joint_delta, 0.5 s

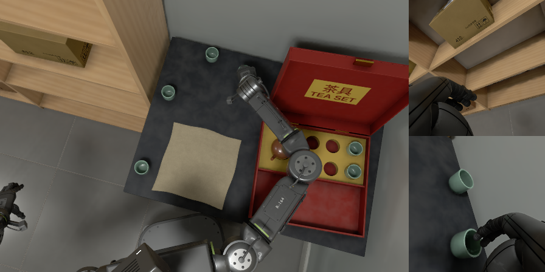R joints 95 56 -103 79 65 -54 25, 641 -396 89, 0 -27 -96, 100 6 -2, 67, tips 13 0 105, 20 79 106, 6 79 105, -9 34 55, -18 33 49. L joints -57 69 75 129 79 -74 19, 369 428 159, 0 0 -100, -100 0 0, 81, tips 13 10 103, 18 -89 104, 3 -90 105, -11 -90 102, -24 -88 86. Torso joints 631. Base. Camera 193 -135 1293, 22 -5 -97, -21 -98 0

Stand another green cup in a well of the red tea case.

R458373515246598569349500t500500500i500500500m500500500r500500500l500500500 L500498500501500500499500 B500500500
